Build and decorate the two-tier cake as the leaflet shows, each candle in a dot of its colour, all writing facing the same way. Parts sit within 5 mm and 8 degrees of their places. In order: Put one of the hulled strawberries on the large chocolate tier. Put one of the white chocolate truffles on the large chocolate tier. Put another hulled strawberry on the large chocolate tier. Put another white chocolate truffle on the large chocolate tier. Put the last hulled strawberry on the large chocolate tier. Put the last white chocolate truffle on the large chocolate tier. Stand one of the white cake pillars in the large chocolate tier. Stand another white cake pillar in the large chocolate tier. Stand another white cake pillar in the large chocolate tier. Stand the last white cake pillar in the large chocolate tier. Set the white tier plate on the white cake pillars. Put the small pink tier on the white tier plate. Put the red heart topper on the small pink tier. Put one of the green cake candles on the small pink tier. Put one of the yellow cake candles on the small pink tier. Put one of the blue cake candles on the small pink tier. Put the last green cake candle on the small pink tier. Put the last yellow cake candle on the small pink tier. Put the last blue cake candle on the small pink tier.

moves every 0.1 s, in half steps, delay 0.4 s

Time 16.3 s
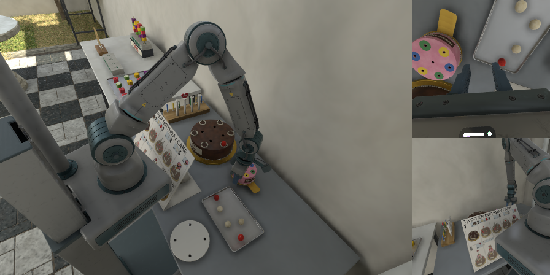C544 R542689377496600503447500415037e501555391

R506538458498502499500
R501520483
R501506496
hold
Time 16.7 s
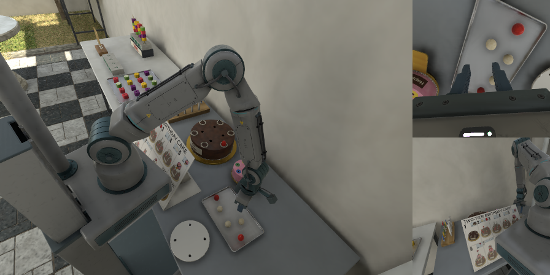C544 R546701354499600501445500417037e512563374

hold
R501518498498500499500
R503536497
R501548498
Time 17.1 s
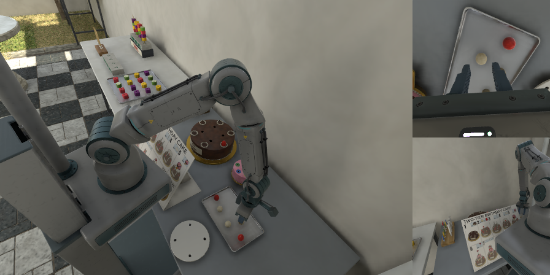C544 R547706348499600500444500417037e515567369

R502548501
R500536500
R500524500501500498497
R500510500501500498496
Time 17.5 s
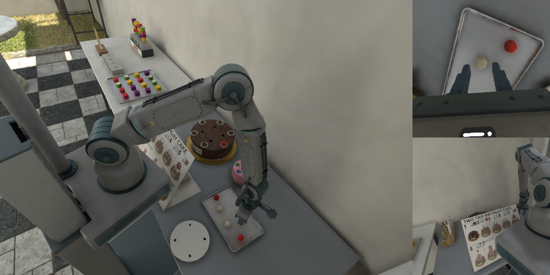C544 R547712347500600500444499417037e517570368

hold
R502500501500500500497
hold
R500500500500500500497
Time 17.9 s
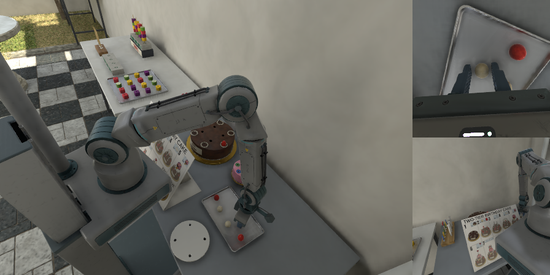C544 R547719348500600500444500417033e521577366

hold
R500500500500500500497
R500500500
R500500500500500500497
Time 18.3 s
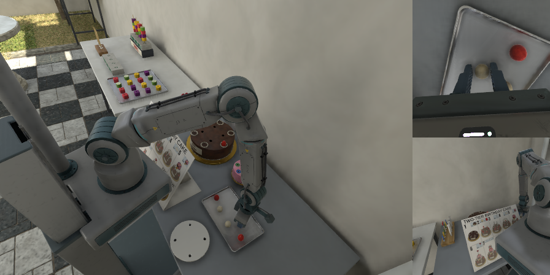C544 R547719348500600500444500417027e521577365

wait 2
R499496502
R496480505
R493462515
R477450549500498500500
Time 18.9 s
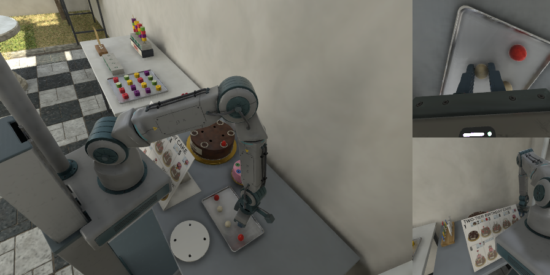C544 R547719348500600500444500417023e521577365

R462450583
R453454602500496500500
R451460608
R450464612499496502500
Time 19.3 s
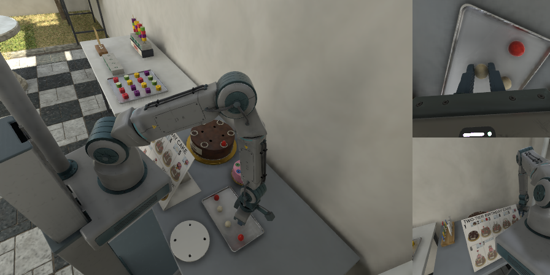C544 R546715349500600500444500417023e519573367

R449468614499496502500
R449470614500496500500e440472590
R450472612e434476588
R450472612500496500500e425480586
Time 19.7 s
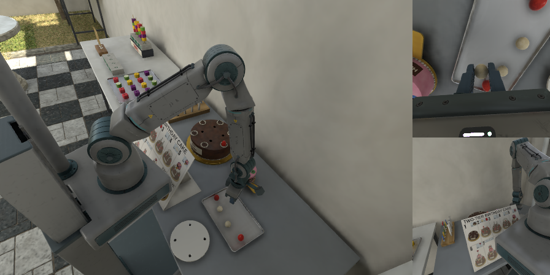C544 R537705370501600500446500416023e510562381

R450474612e420484582
R450474612500496500500e414488577
R450476612502496501500e414492571
R451480611502496501500
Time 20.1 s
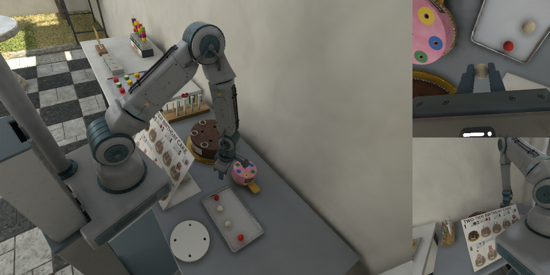C544 R528698391500600500448500415023e497556401

R454484605500496500500
R464494580
R477500552
R492502522
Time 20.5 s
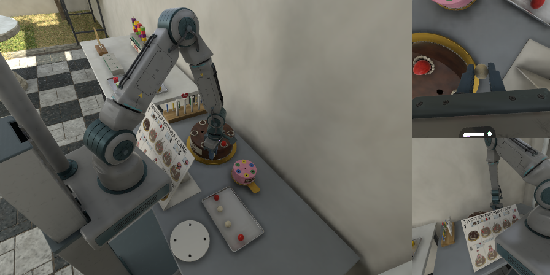C544 R517693416500600499451500413023e478553418

hold
R500500500
hold
R500502500
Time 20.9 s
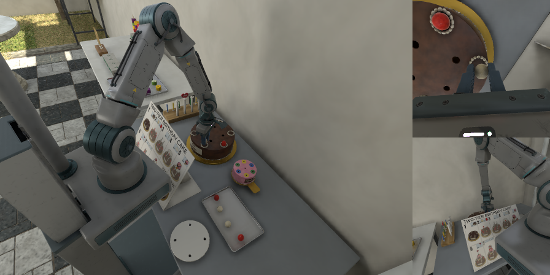C544 R507690437500600499452499412023e465554428

R500512500
R502522501
R502524501
R500520500
R500516500501498498500
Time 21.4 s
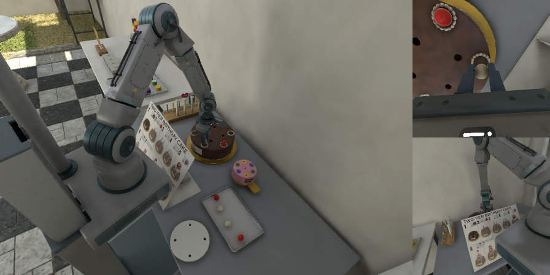C544 R507691438500600500452500412023e465554428

R500512500501498498511
hold
hold
hold
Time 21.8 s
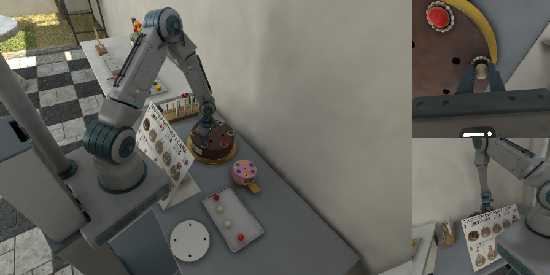C544 R508695438500600499452499412023e468557429

R501500498
R503482497
R506462487
R516452450502502501500
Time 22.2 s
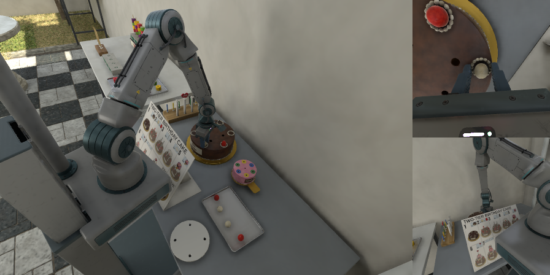C544 R507696438500600500453500412034e469558429

R528454414
R540464390500504500500
R543478381500504500503
R542490379499504502500
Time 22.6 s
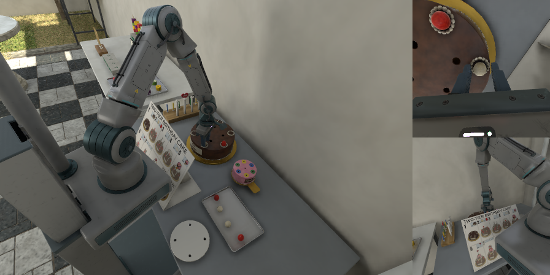C544 R508691436500600500453500412034e467555428

R544496377
R544504377500502500500
R542510376498504499500e560506432
R542516379
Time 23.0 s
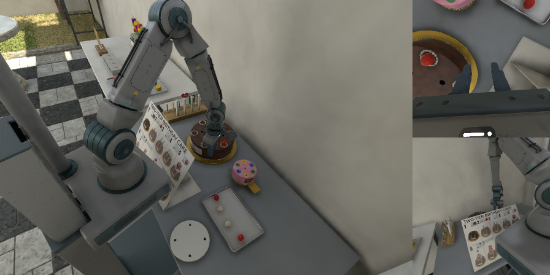C544 R517685412500600501450501413037e475547413

R542522381500504500500
R544528380
R544532380500504500500
R543540384
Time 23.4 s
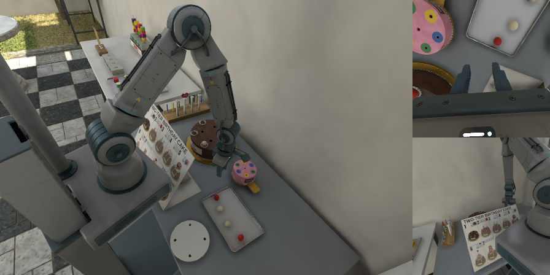C544 R526686384500600500448500414037e489546397

R540544387498504499500
R539550392
R537552400500502500500
R526546425500502500500
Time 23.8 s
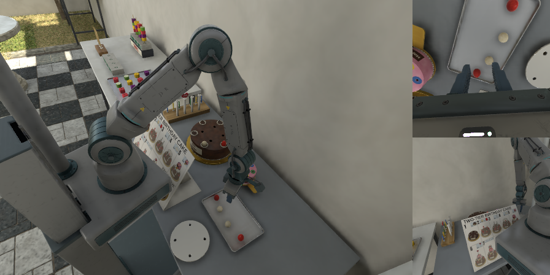C544 R535692358500600501446501416037e502552380

R516534456
R507518482
hold
hold
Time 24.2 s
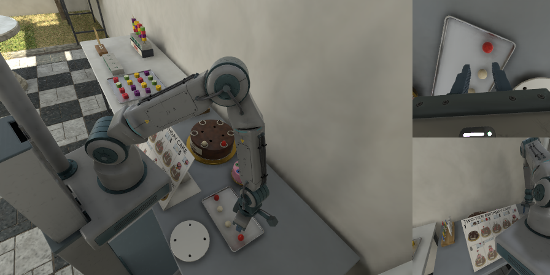C544 R543703335500600501445500417037e513563363

hold
hold
R500518500
R500536500
R498546499
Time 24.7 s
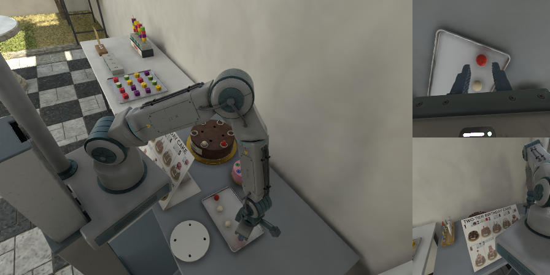C544 R545707332500600501444501417037e516568358

R500544500
R499534502
R500522500500502500497
R500510500500502500496
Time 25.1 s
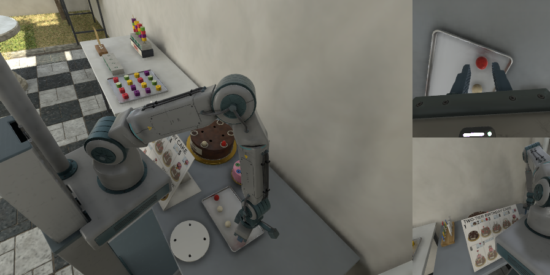C544 R545712332500600500444501417037e518571357

R500504500
R500500500500500500497
hold
R500500500500500500497
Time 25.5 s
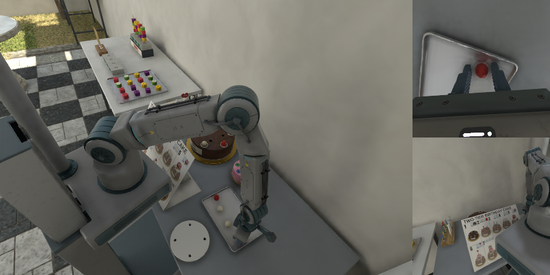C544 R544719332500600500444500417033e520577354

hold
R500500500500500500497
hold
R499500502500500500497
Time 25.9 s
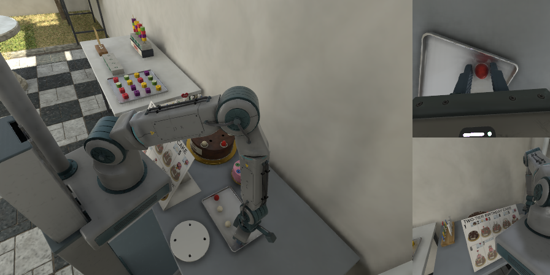C544 R544719332500600500444500417027e521577354

hold
R500500500
R500496500
R497478503
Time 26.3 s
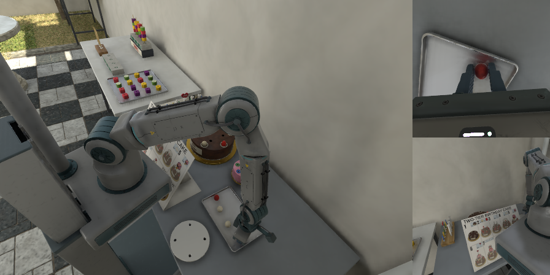C544 R545719332500600500444500417024e521578354

R493460515e485466530
R483444545498496499500e476448550
R468438578500494500500e466436563
R460440597500492500500e459436570
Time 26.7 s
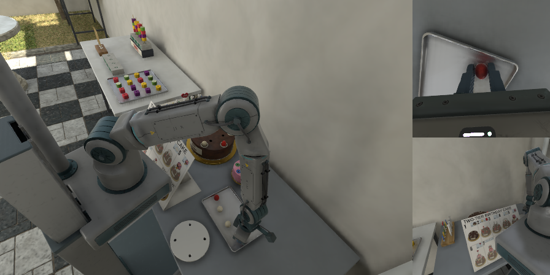C544 R544718332500600501444500417023e521577354

R456446604499492502500e455442575
R455452609499492502500e453448578
R454458610500492500500e449456580
R454464610500492500500
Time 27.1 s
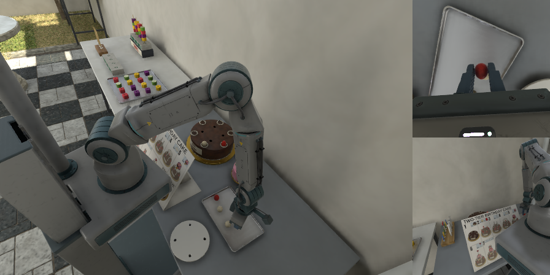C544 R540706344501600500446501416023e515566363

R456466612502492501500
R454470613502492501500
R453474612500494500500
R453478615500492500500
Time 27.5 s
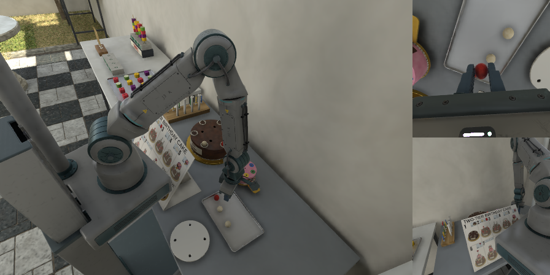C544 R530696368501600500451500413023e505555380

R454480616500492500500
R454484616502492501500
R454488616502492501500
R453492618500492500500
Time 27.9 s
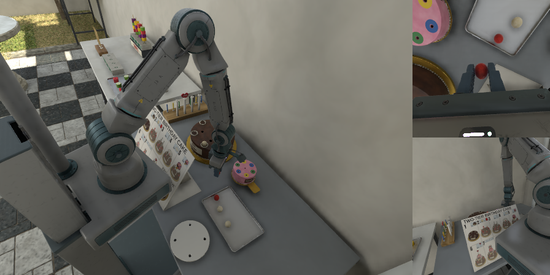C544 R520689393500600500456500410023e491548398

R453496618500492500500
R453500618500492500500
R454506616500492500500
R456512612500492500500
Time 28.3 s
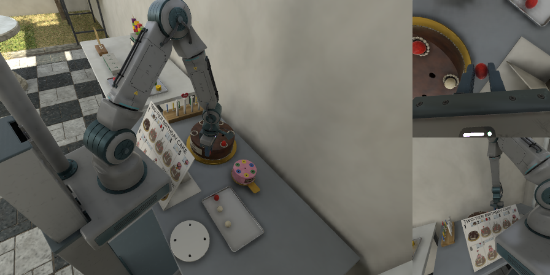C544 R510686418500600500462500408023e475547414

R459516604503492500500
R468518578503494500500
R480518549
R492510522
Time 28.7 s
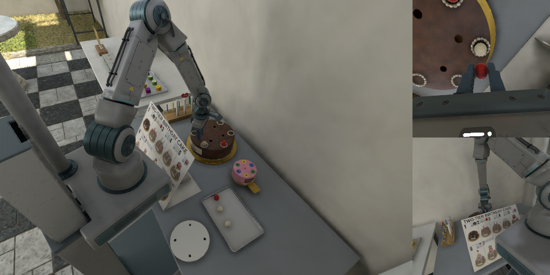C544 R500687444500600499468499405023e459551427

hold
hold
hold
R500500500
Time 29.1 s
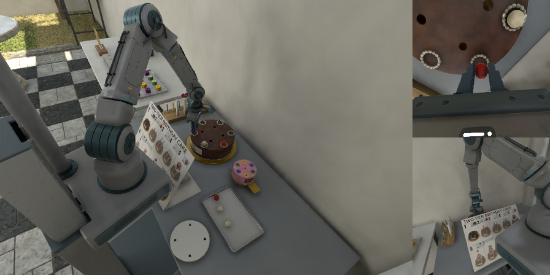C544 R494691459500600500471500404023e452557435

R500508500
R502522501
R502530501
R500526500
